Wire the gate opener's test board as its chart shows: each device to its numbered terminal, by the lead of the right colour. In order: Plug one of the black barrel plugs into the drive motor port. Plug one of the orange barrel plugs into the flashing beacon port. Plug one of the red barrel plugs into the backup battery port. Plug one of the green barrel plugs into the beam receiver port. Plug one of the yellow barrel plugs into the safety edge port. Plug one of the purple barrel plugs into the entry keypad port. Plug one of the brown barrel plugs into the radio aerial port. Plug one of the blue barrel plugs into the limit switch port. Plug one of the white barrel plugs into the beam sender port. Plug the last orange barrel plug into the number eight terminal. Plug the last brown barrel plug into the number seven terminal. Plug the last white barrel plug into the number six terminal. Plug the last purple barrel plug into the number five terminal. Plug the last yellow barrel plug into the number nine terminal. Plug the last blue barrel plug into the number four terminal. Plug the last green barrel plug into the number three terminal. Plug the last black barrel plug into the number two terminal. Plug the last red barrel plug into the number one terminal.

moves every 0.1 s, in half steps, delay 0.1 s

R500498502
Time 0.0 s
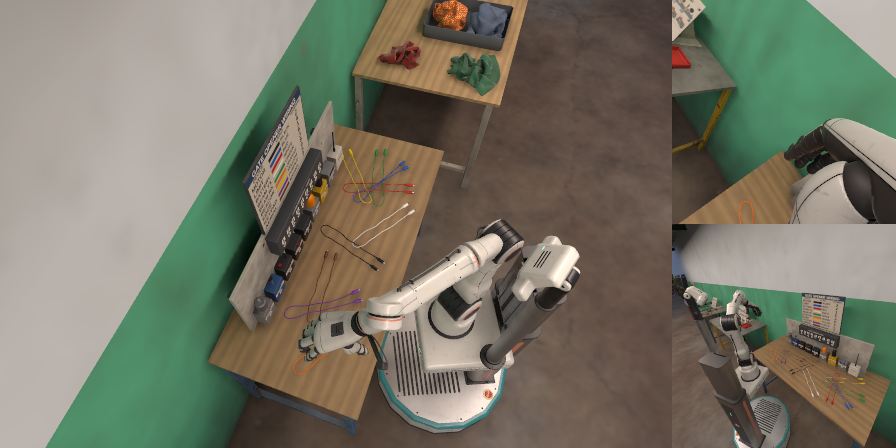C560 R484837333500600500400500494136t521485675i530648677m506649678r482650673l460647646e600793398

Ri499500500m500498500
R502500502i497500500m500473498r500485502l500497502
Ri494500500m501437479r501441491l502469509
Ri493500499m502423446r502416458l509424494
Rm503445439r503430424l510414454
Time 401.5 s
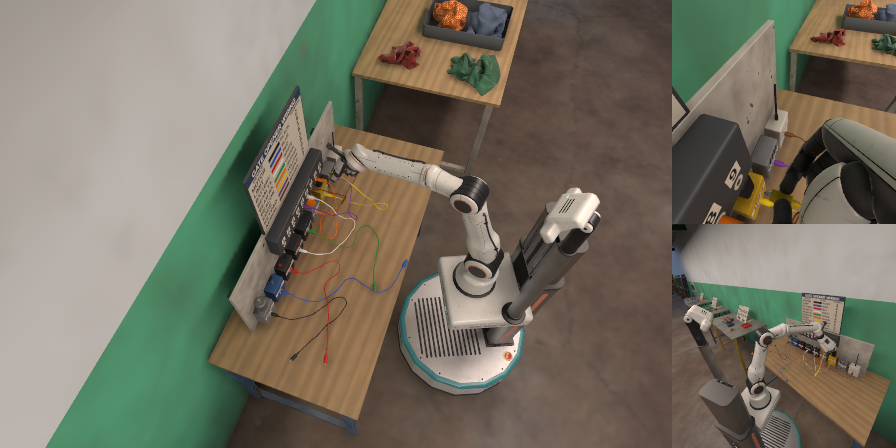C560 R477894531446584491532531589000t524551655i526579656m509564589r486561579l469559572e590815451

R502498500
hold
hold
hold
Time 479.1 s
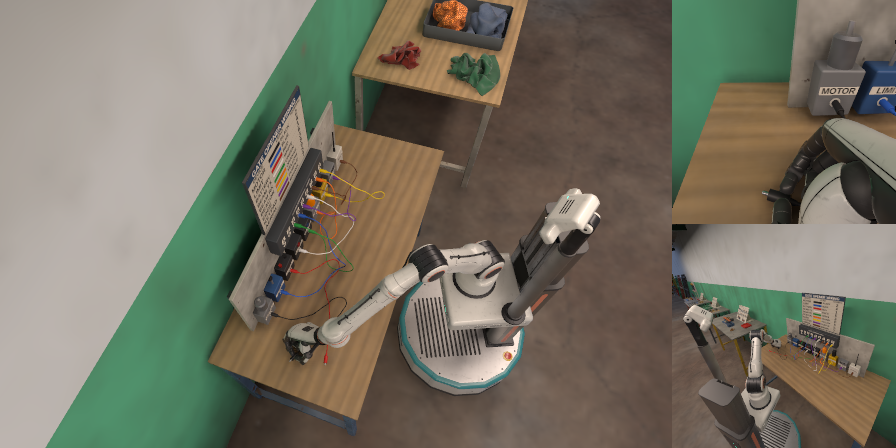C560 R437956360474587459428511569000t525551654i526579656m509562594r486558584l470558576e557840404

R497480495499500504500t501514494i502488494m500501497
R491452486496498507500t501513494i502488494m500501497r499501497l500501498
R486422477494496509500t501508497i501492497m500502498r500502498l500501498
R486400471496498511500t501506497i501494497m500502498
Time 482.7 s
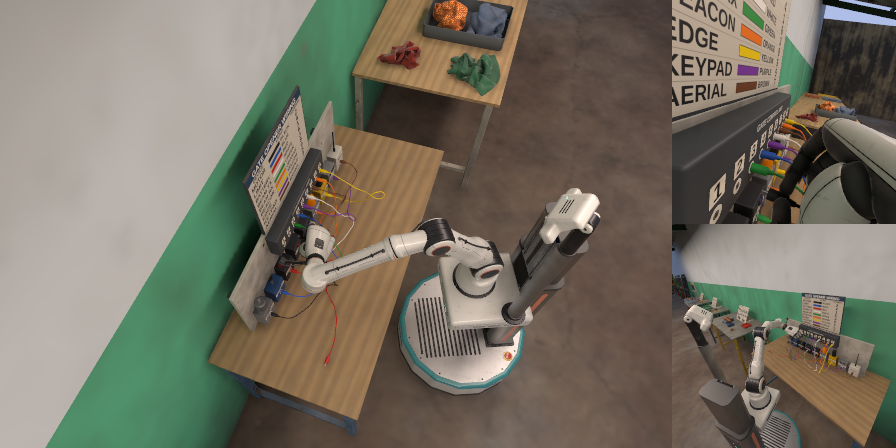C560 R450893457465583543536469588000t526551655i526579657m509565589r486561579l469560572e563829421

Rt501507497
R499498504498500498500
R488498508495496487500
R478500510491494482500
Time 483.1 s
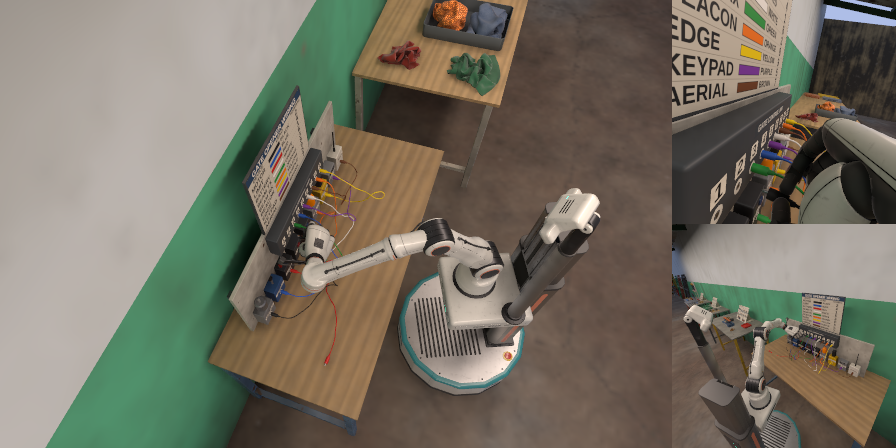C560 R449893457466584542535469589000t526551655i526579657m509565589r486561579l469560572e563829421

R475500511494496489500i501493496
R478500510t500508497i501492496
R482498509500498500500t501509496i502492495
R486498507t501508497i502492496
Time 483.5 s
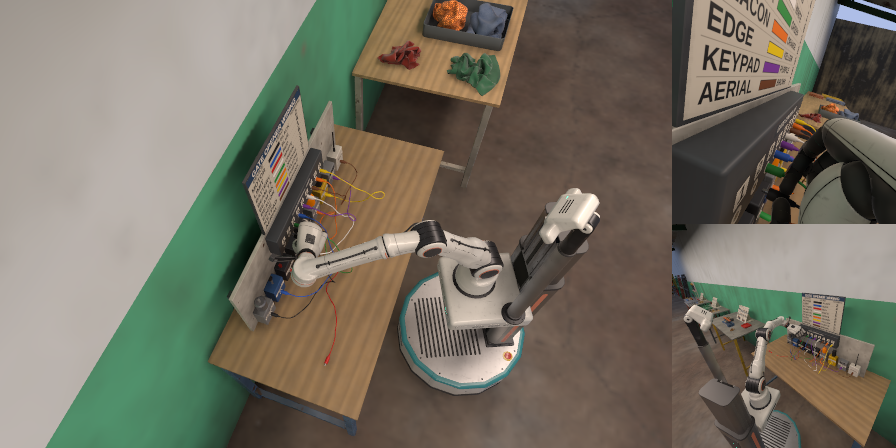C560 R444894459472588539530470590000t526551655i526579657m509565589r486561579l469560572e558833422

R489498506t500507497i501493496
R491498504
hold
R500498502t501508497i501492496
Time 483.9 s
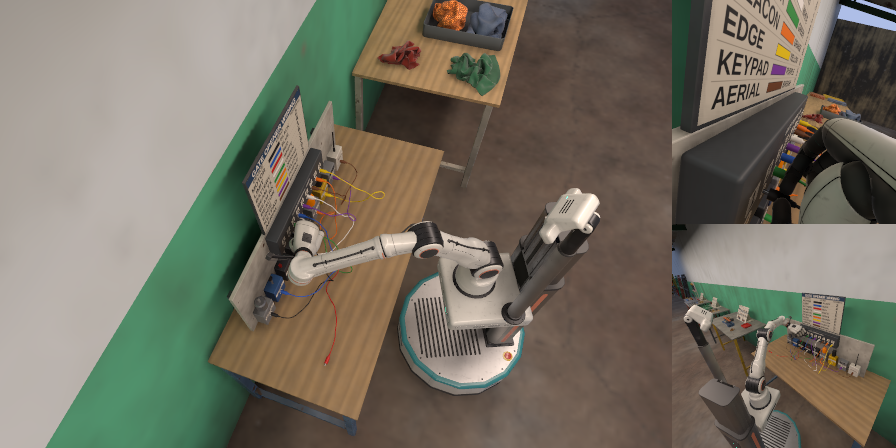C560 R442894460472588539530470591000t525551655i526579657m509565589r486561579l469560572e555835423

Rt502510496i502491495
Rt502511495i502489494
Rt502514493i503486492
R498498502t502516492i503485491
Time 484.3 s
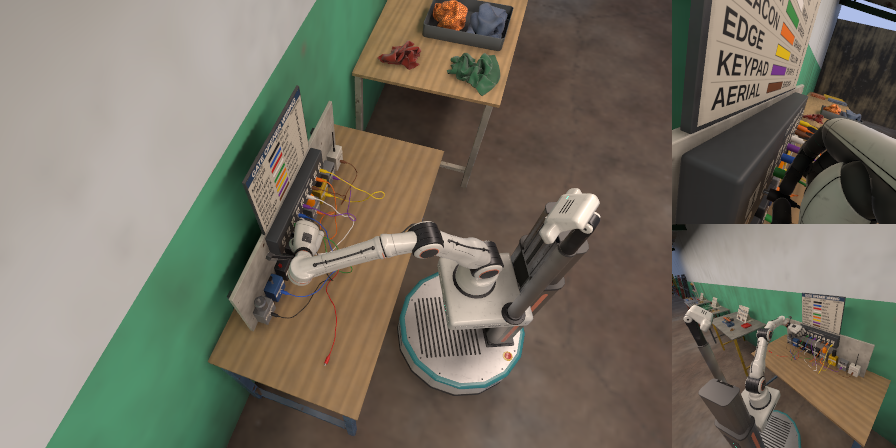C560 R442894460472588539530470591000t525551655i526579657m509565589r486561579l469560572e555835423

R493498503500502500500i503484491
R489498502
R487498504500502500500t503516492
R485496505
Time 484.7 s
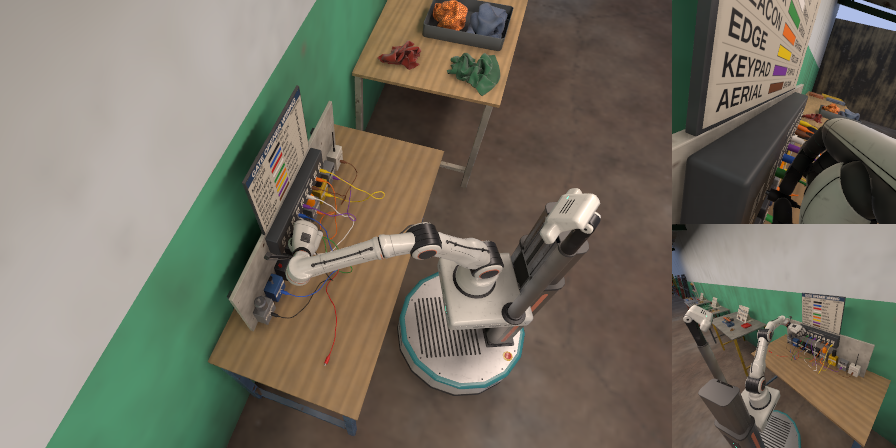C560 R441894460472588539531470590000t524552655i526579657m509565589r486561579l469560572e554837422

R485498505
R487498505
R491498504
R489498504
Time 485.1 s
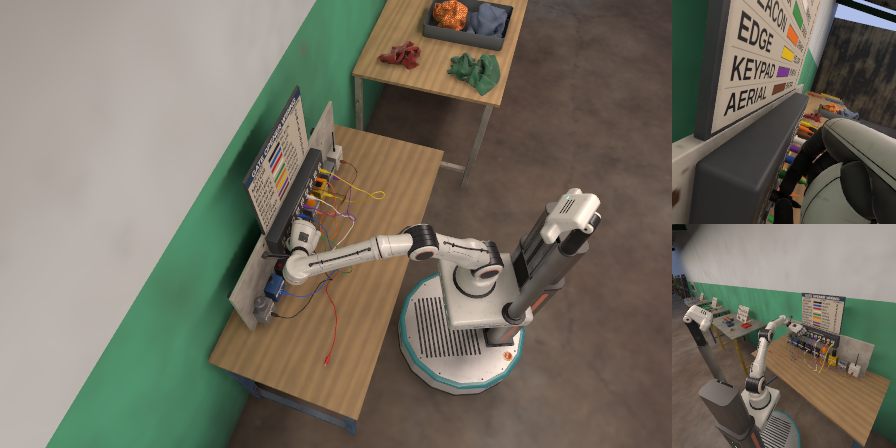C560 R439893460473588539531470590000t523552655i526579657m509565589r486561579l469560572e552839422

Rt504516492
hold
R495498503
R500498502
R504500501500498500500
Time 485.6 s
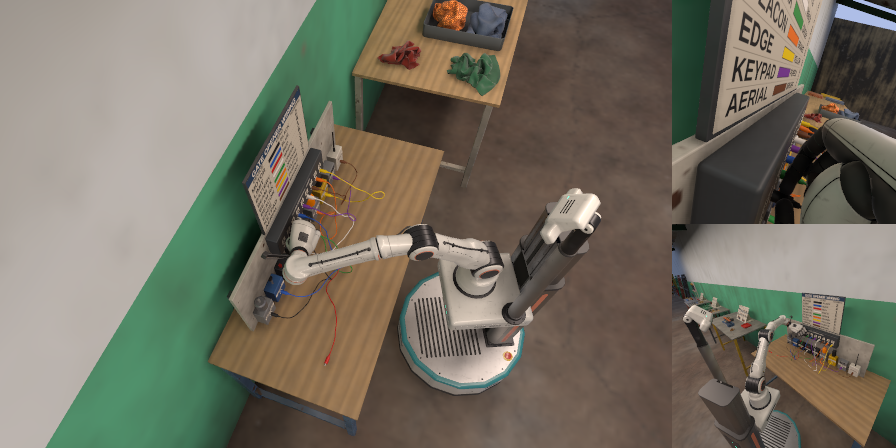C560 R439893461472588539531470590000t522552654i526579657m509565589r486561579l469560572e552839422

R506500501
R506500499500498500500
Rt503514493i503486492
Rt502510495i502490494r500501499
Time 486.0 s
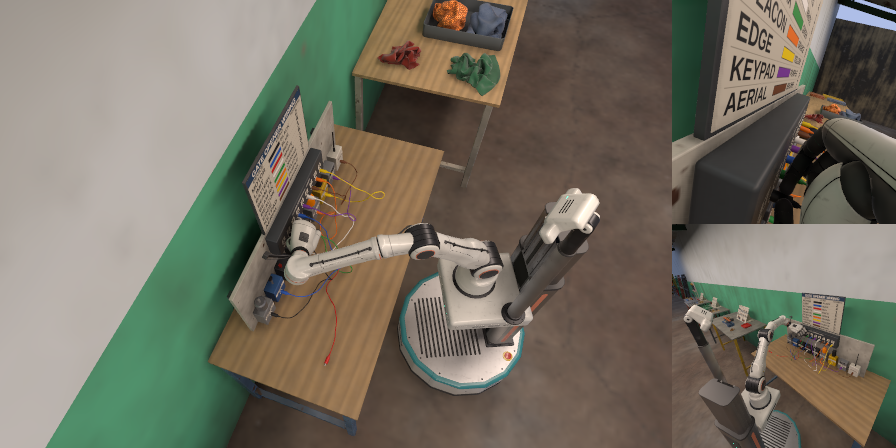C560 R439893461471588539530470590000t523552655i526579657m509565589r486561579l469560572e553837423

Rt502511495i502489494
R504498501t502513494i502487493
Rt501509496i501491495
R502498502t500502499i500498499
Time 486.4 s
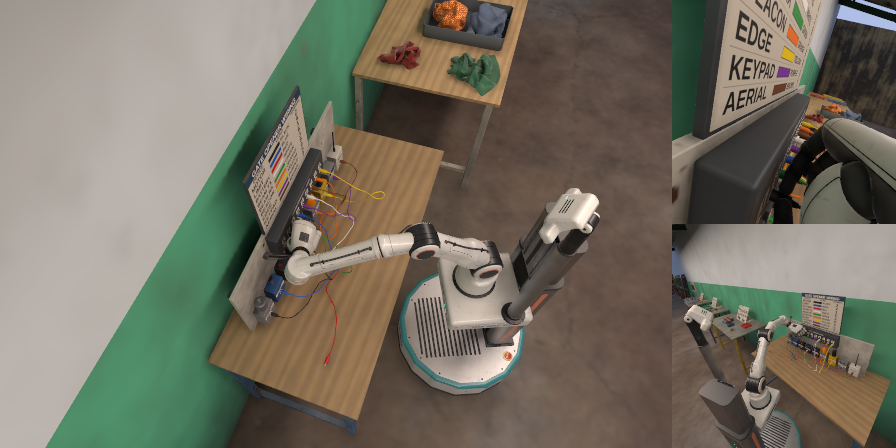C560 R439893461472588539530470590000t524552655i526579657m509565589r486561579l469560572e553837423

R500500502t500499500i500501500
Rt500498500i500502500
R502500500t501498500i500502500
R504500501t501497500i500503500
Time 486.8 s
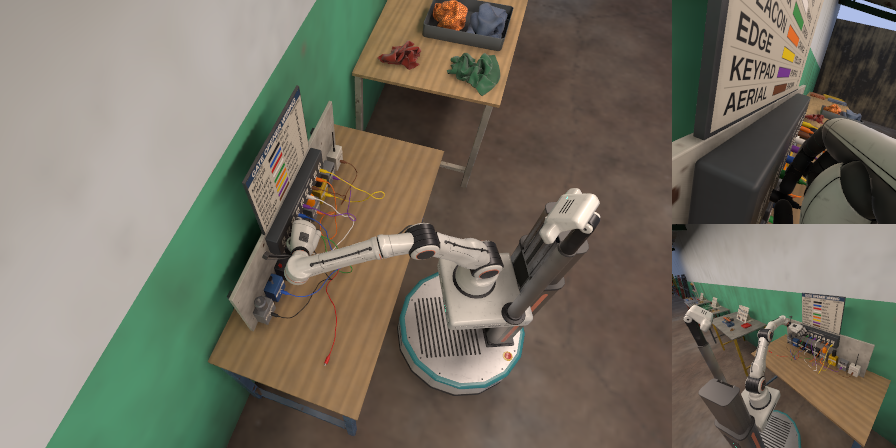C560 R439893461472588539530470590001t523550655i526581657m509565589r486561579l469560572e553838423

R506498501t500493500i499509500m500499504r500498503l500499502
Rt500492500i498512499m500498510r500496505l500499505
R506494499t501495500i499508499m500497510r500499507l501497509
R511488494500498500500t501498500m499499510r500499505l501498505
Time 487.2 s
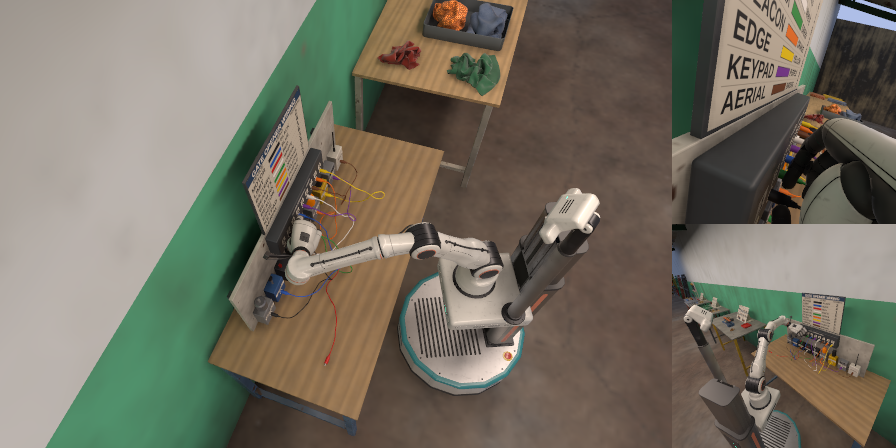C560 R439894461472588539530470590013t523543655i525591657m509563596r486558583l468558575e554837423

R520478484500494500500i500499500m499500507r500499509
R531468466500488498500l501498504
R541466447502480498500m500500503r500499506
R546472432502468498500
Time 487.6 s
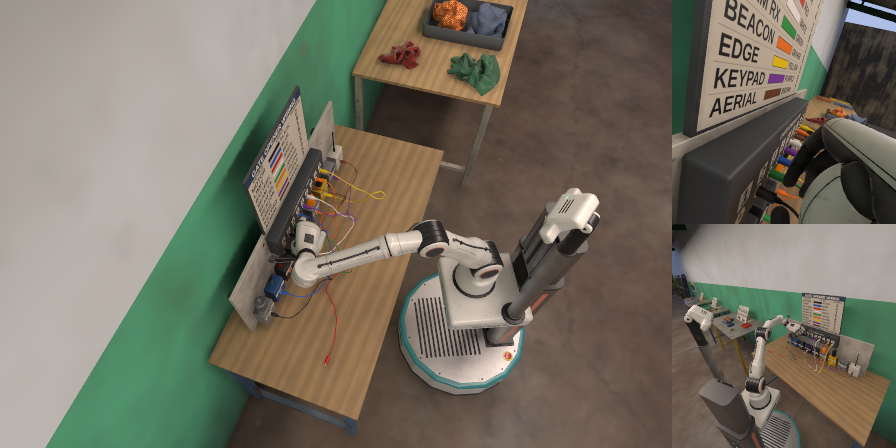C560 R444889455469588537523469592014t524542655i525592656m509562604r486557592l470555581e559832422

R548482422501460496500l500500502
R546494415498454498500l500501502
R545506409496448499500
R546518401490444500500
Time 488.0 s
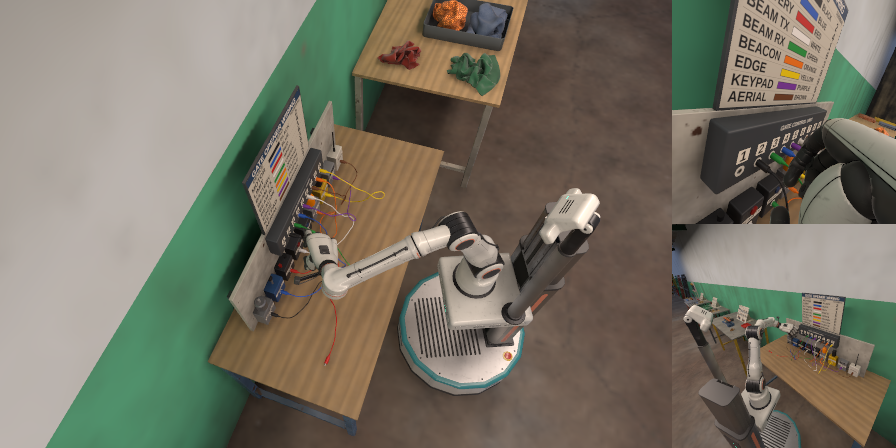C560 R453886436460588527492468594014t524542655i525592656m509562605r486557594l469555584e579819421

R548528395486442499500
R546540395484446499500
R542552394480448498500
R536560401478454498500
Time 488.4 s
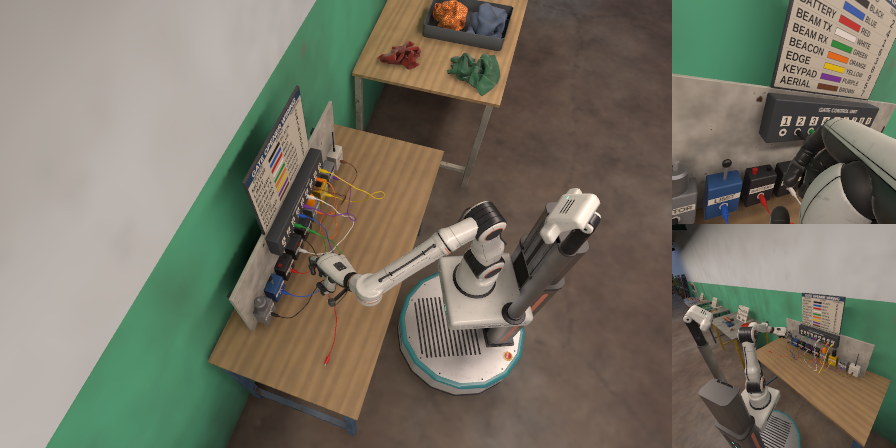C560 R462894411454589501454475585014t524542655i525592656m509562605r486557594l470556585e598812425

R535568405476456495500
R533578409477460491500
R528586414478466487500
R522592421480470486500
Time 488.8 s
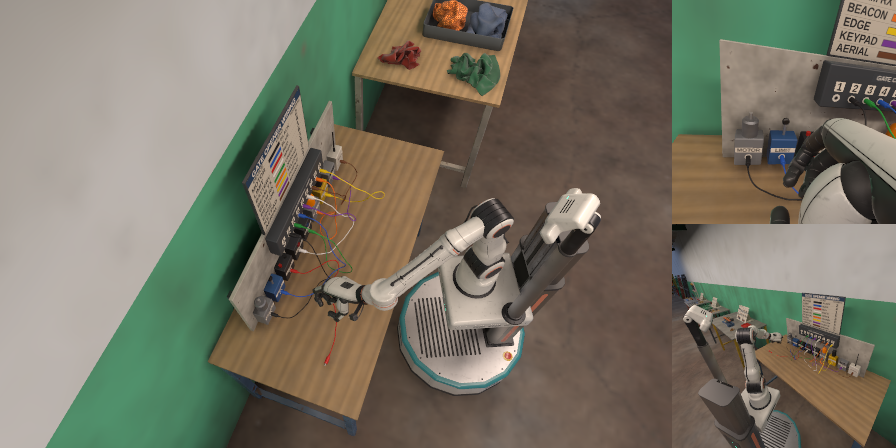C560 R470911388462589474428490569014t524542655i525592656m509562605r486557594l470556585e603811427

R519598426481474484500
R515600436485480485500
R508594449491484486500
R502586460495488487500
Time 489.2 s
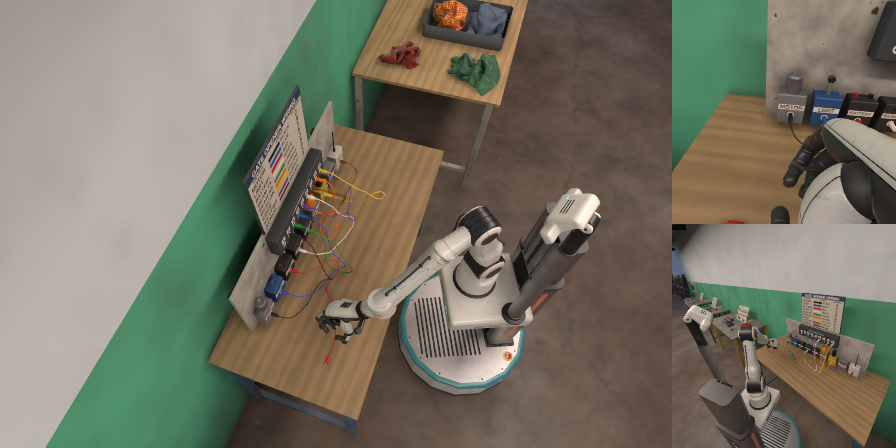C560 R475932371478588458417506556014t524542655i525592656m509562605r486557594l470556585e594813422

R496564471498494491500
R494544480499498494500
R494524491
R496508497500500500500
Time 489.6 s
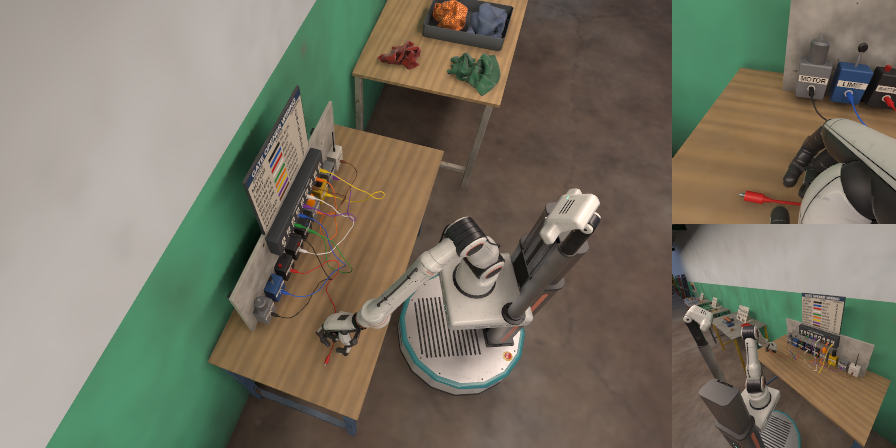C560 R475946364486589456415512552014t524542655i525592656m509562605r486557594l470556585e583818416

R500500502
hold
hold
R490504488500498500500
R480512476
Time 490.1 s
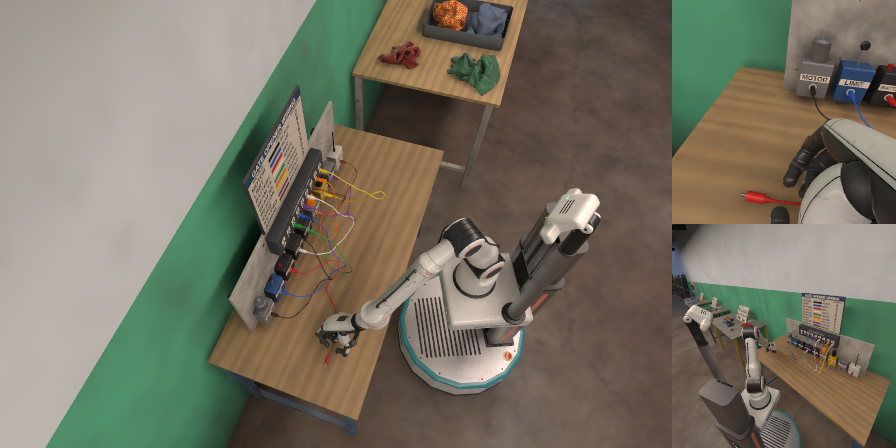C560 R474946364486589456415512552014t524542655i525592656m509562605r486557594l470556585e582819415

R475518471
R477522473
R487524483
R499526496
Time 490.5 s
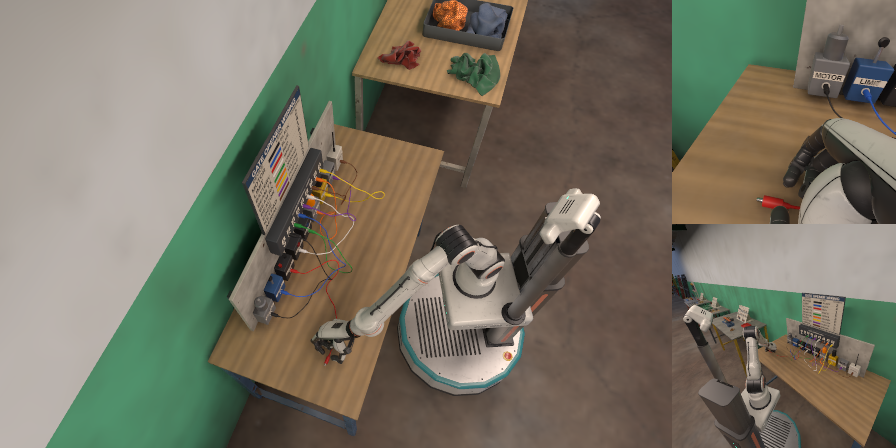C560 R469951358487589457415512551014t524542655i525592656m509562605r486557594l470556585e576823411

R502520502500500502500
R501518504
R502508502
hold
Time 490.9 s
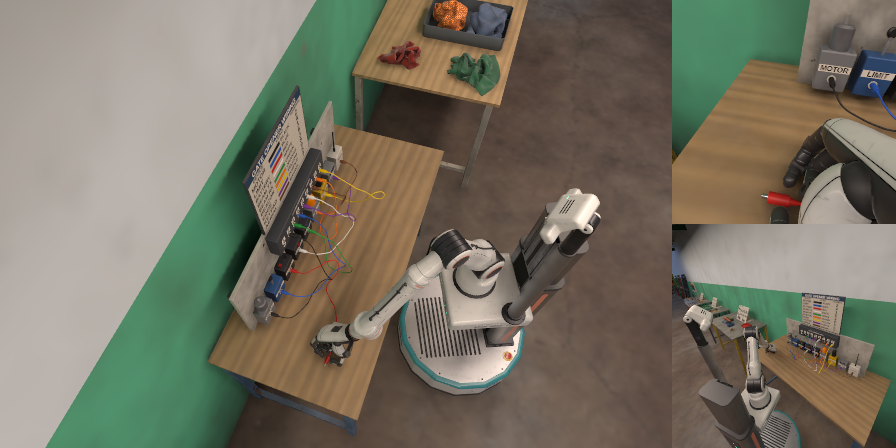C560 R468956357486589457415512551013t524542655i525591655m509562605r486557594l470556585e573825409

hold
Rt500502500i500499502
Rt500505500i500497501
hold
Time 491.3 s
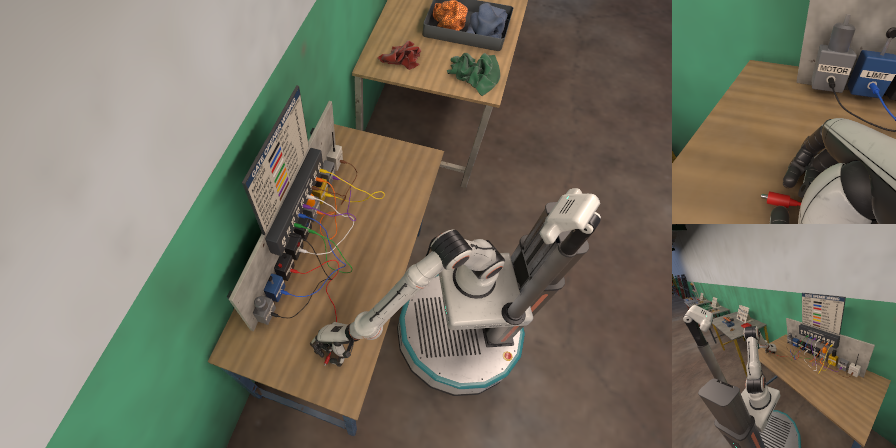C560 R468956357486589457415511551013t524542655i525590655m509562605r486557594l470556585e573825409

R504506501t500504500i500496501
Ri500496501
Rt500502500
Rt500503500i500496501
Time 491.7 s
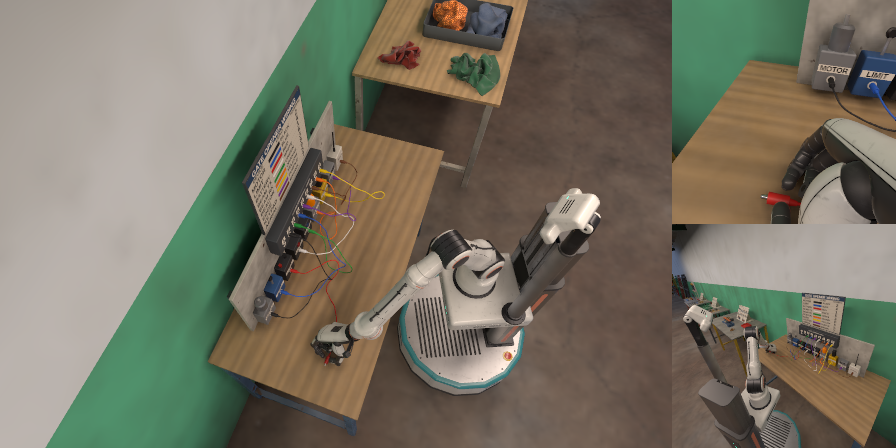C560 R468956357486589457415511551005t524547655i525586656m509562605r486557594l470556585e573825409

Rt500503500i500496501
Rt500504500i500496501
Rt500499500i500496501
Rt500501499i500499500l501500499
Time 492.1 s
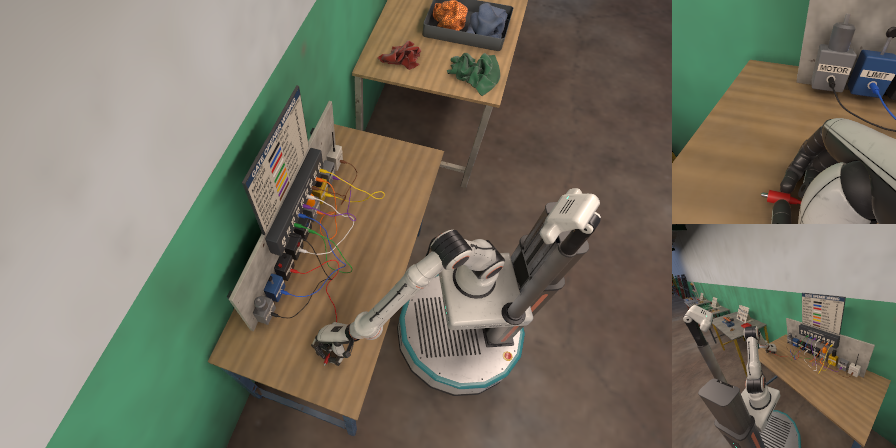C560 R468956357486589457415511551000t524550655i526581656m509562605r486557594l470556585e573825409

Rt501505497i501497498m500500497r500501496l501500497
Rt501509496i501494497m500500495r500500496l501500496
Ri501494497r500500496
Rt501509496i501493497m500500495r500500496l501501496
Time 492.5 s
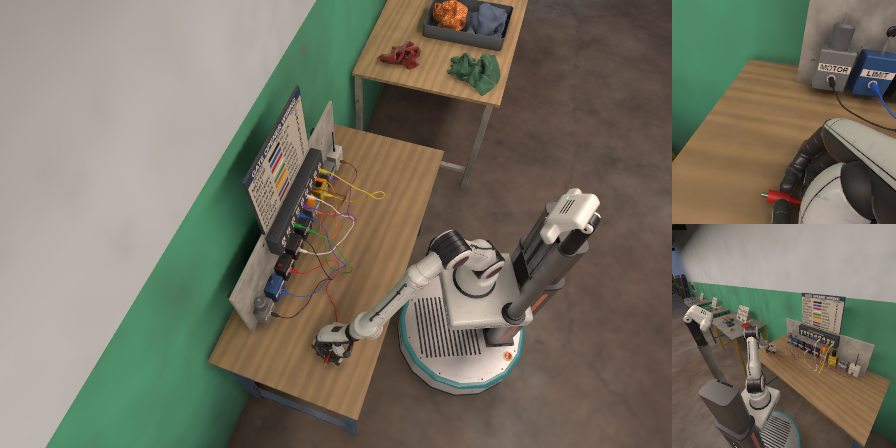C560 R468956357486589457415511551000t525551654i527580655m509562602r486557591l470556582e573825409

Rm500500496r499500496
Rm500500496r499500496l501501497
Rm500500496r500501496l500501497
Rm500500496r500501496l500501497
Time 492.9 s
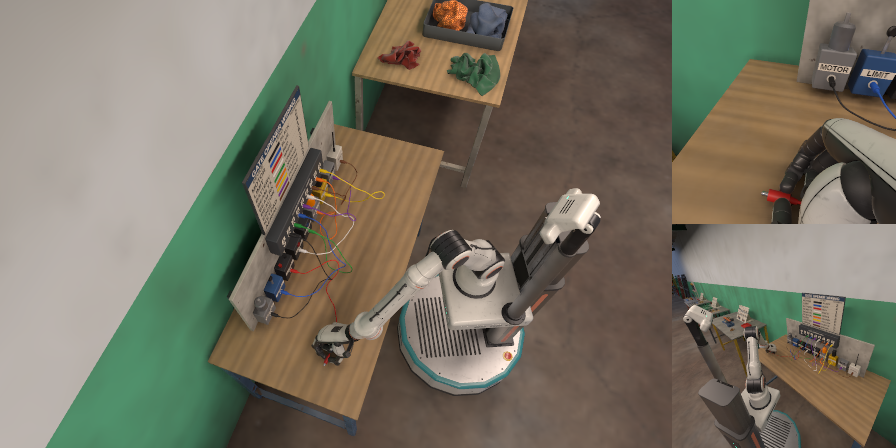C560 R469956357486589457415512551000t525551654i526580655m509562597r486557586l470557578e573825409

R504498503t500510496i501492497m500500496r500501496l500501497
R503486505500500502500t501513494i502488495m500501496r499501497l500501497
R506466511499500504500t501514494i502488494
R518440522499502506500t501511496i502490496m500501497r500502498l500501498
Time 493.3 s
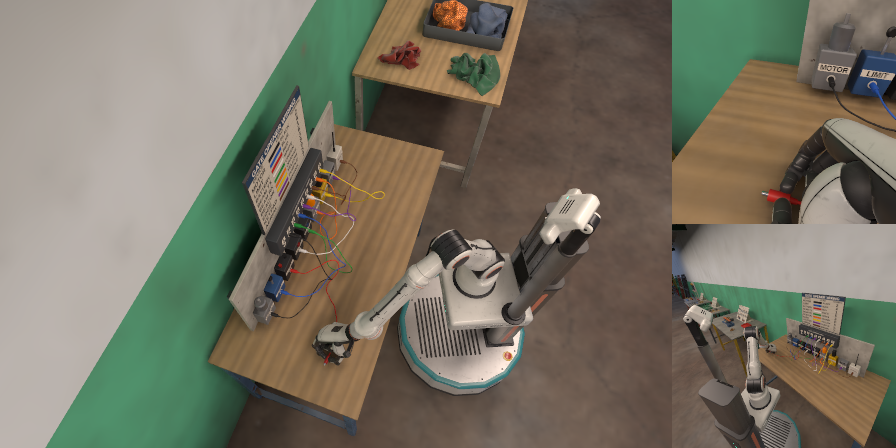C560 R469955357486589457415511551000t525552654i526580656m509562592r486558582l469558574e573825409

R535424538500504508500t500506498i501494498m500502498
R550414555508508510500t500507497i501493497m500501499r500502499
R561410571516514511500t501509496i501492496r499502499
R565412582522518513500t501510495i501491495
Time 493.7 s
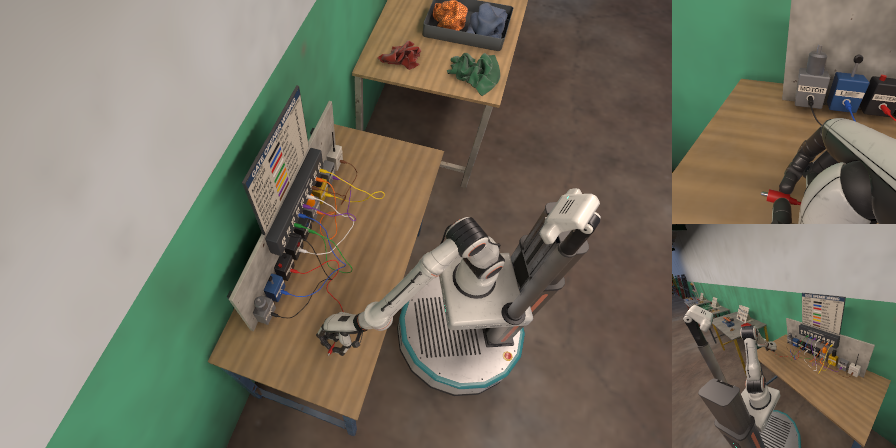C560 R475940365478589459416505554000t525551655i526580657m509564589r486560580l469559572e587816416

R560418588524522513500t501512494i502489494
R554418595526528511500t501513493i502488493
R544422597527532509500t502515492i503487492
R531426598529538510500
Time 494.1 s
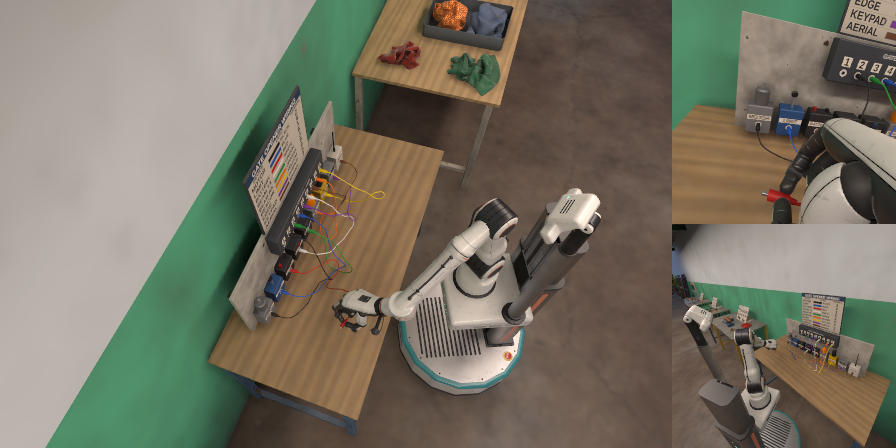C560 R487921385463591479427486567000t525552655i526579656m509564589r485561579l469559572e608810428

R516428601527546507500i503486493
R496428603525556505500t501515493
R478436600524564505500
R458448589518566504500
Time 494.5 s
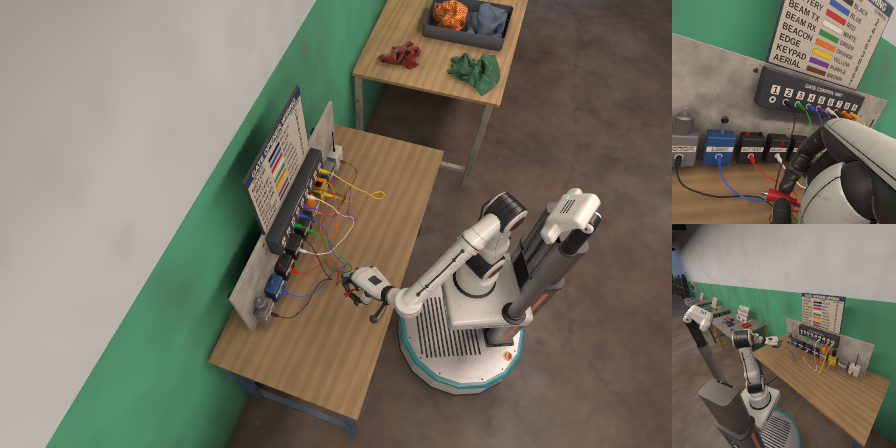C560 R491904409456589510454468583000t525552655i527579656m509564589r485561579l469559572e612809430

R443460580511564504500
R435472571507560505500
R431480560505554507500
R426488553500548510500
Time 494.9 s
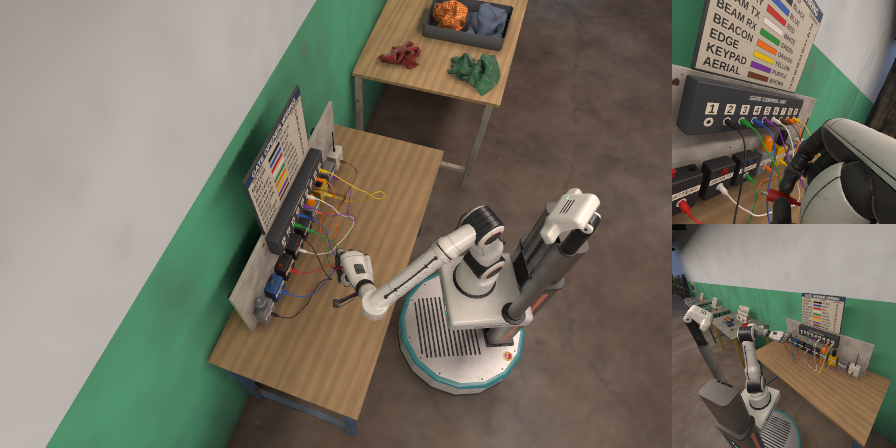C560 R480894428464586536497461592000t525552655i527579657m509564589r485561579l469559572e593814421

R423494548498542512500
R422498543497534514500
R421502539495526515500
R431504531495518513500
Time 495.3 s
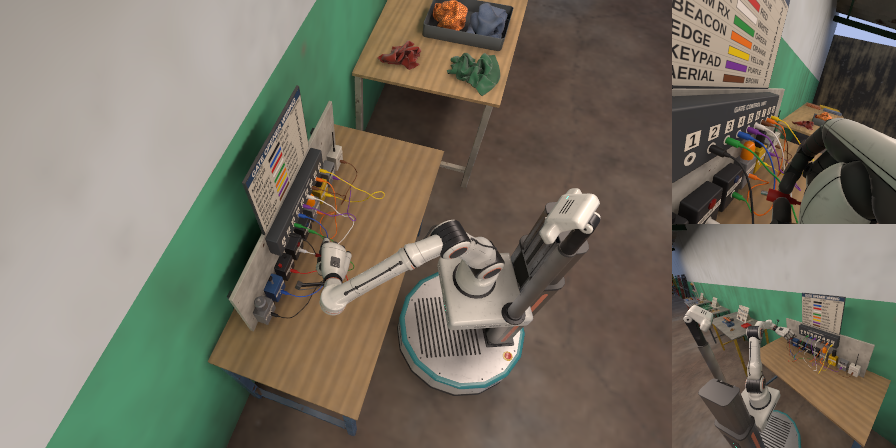C560 R464892439471585545529464588000t525552655i527579657m509564589r485561579l469559572e571825416

R442504525498510512500
R458502516498504510500
R475502511499502506500
R489500504
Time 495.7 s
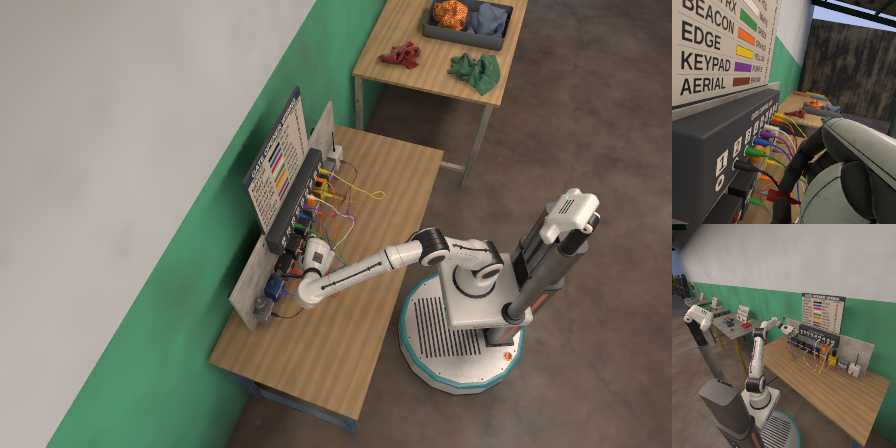C560 R451893444470584545541469586000t525552655i527579657m509564589r485561579l469559572e558834416

R498498502
Rt501513494i502487493
R502498502500498502500t500509496i500491495
Rt500507497i500493496
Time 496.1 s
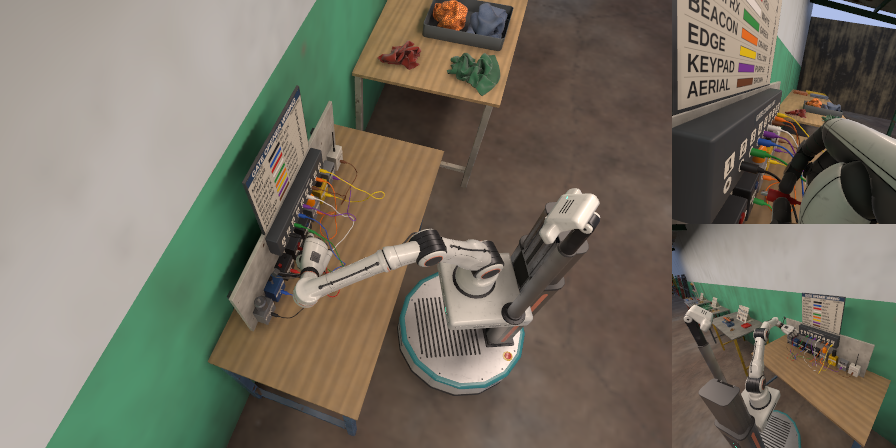C560 R449893445469584545542469586000t525552655i527579657m509564589r485561579l469559572e557835416

hold
hold
hold
R500498502
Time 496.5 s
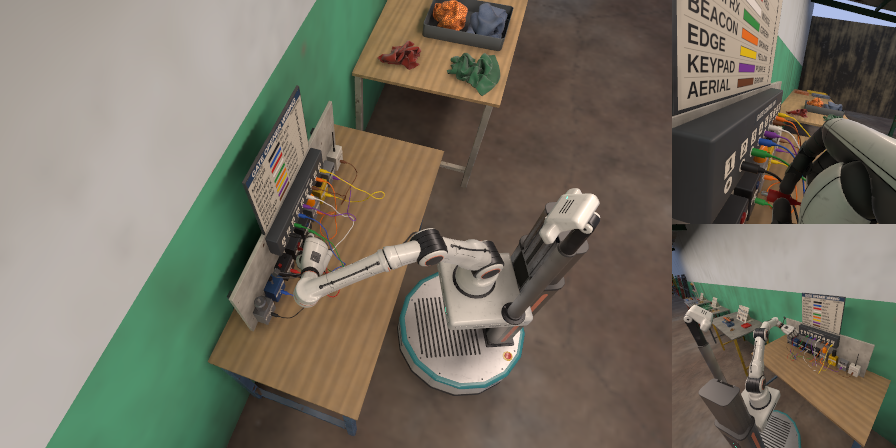C560 R449894445468583545541470586000t525552655i526579657m509564589r485561579l469559572e557835416

R482498509500498500500
R464500517500494500500
R462500519i501492496
R471498514t501509496i502491495
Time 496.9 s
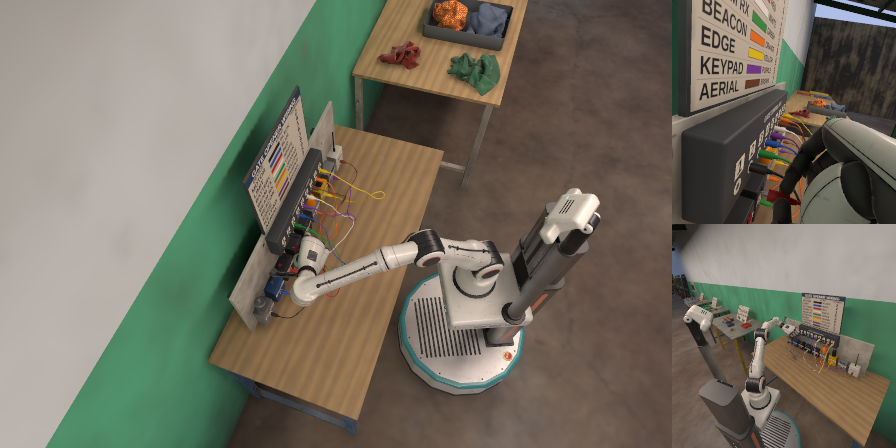C560 R444894446468584544540470587000t525552655i526579657m509564589r485561579l469559572e555837416

R480498508t501511495i502490494
R484498507t501512494i502488493
R489496506i502489494
R491498504t500507497i501493497
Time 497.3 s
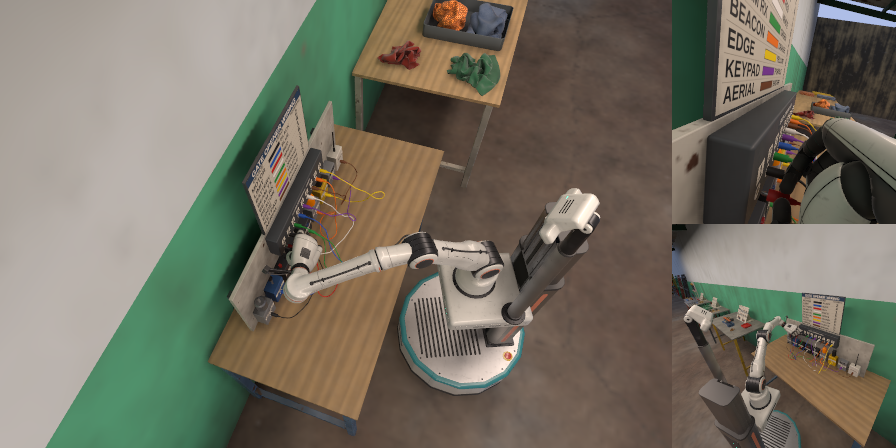C560 R439894448467584544539470587000t525552655i526579656m509564589r485561579l469559572e551842416

Ri501493496
Ri501492496
Rt501509496i502491495
R500498502t501511495i502489494
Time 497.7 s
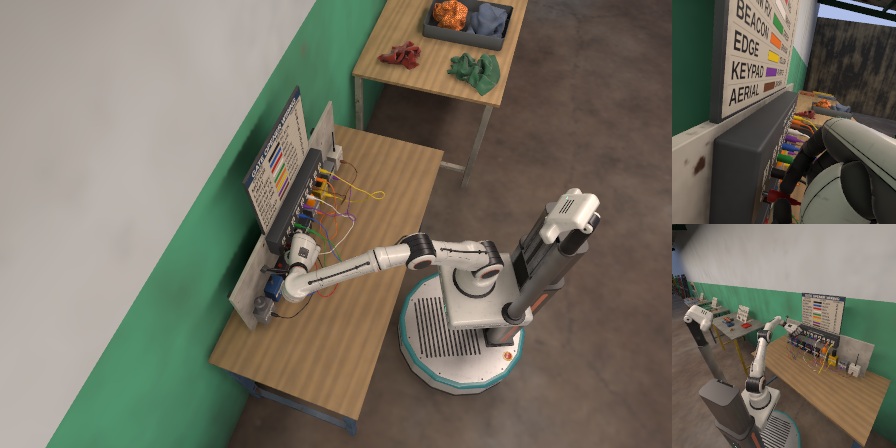C560 R438894449467583544539470587000t525552655i526579657m509564589r485561579l469559572e550843416

Rt501512494i502488493
Rt502515493i503485492
R500498502t502516492i503484491
R495498503t502517492
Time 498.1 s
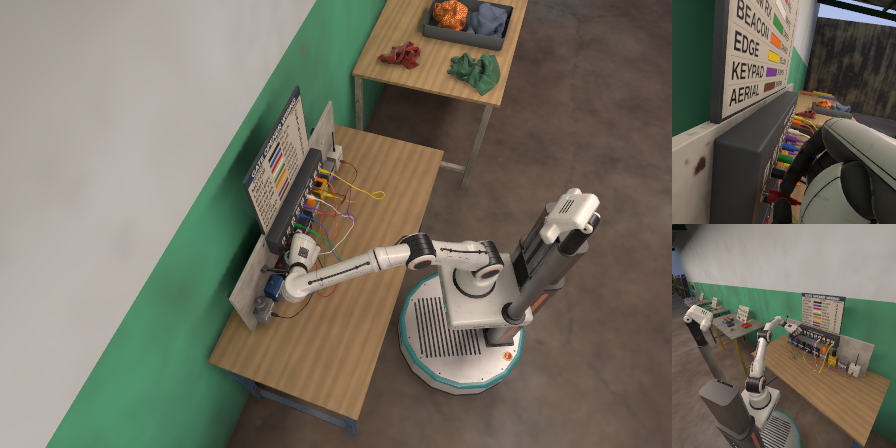C560 R437894449467583544539470587000t525552655i526579657m509564589r485561579l469559572e550843416

R491496504500502500500
R487496505
R487498505
R486498507502500500500
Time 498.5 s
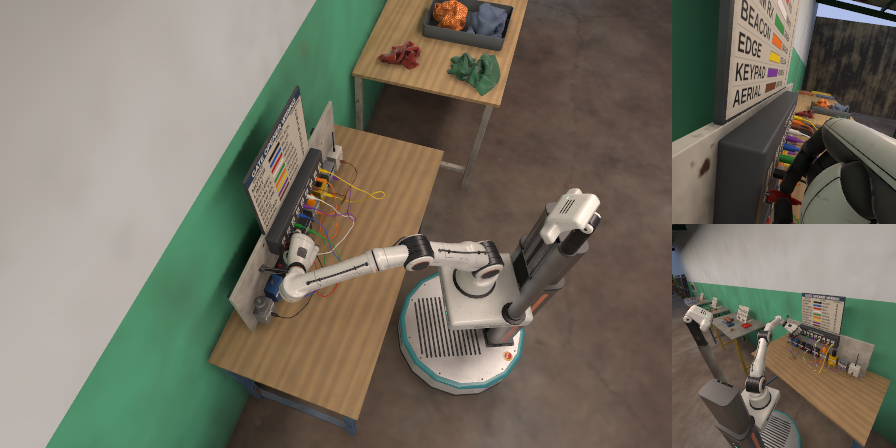C560 R436894449468584544540470586000t523553655i526580657m509564589r485561579l469559572e548845416

R486498507
R489498506
R493496505
R491498504t506515493i504482489
